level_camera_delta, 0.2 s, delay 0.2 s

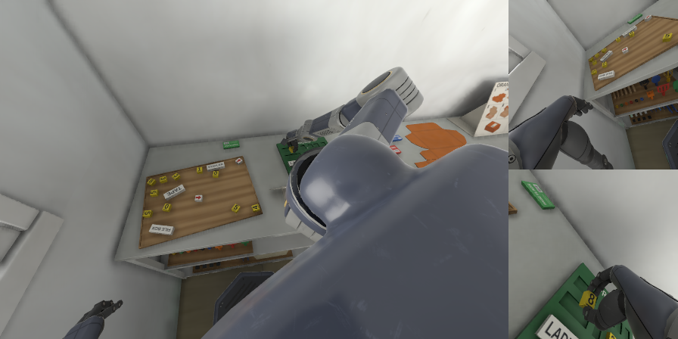R 202 635 639, 17 98 6, -33 0 94, 25, tips 16 27 124, 23 67 125, 6 67 125, -10 43 56, -22 42 51. L -326 553 -59, 0 100 0, 46 0 -89, 96, tips 15 12 123, 21 -106 124, 4 -106 125, -13 -107 122, -28 -104 102. Base. Head -47 52. Camera 707, 0 79 61, 100 0 0

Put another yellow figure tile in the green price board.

R542506534501508500484t502521494i499489497m500492497r500500500l501500500 L500500500 B500500500 E500500
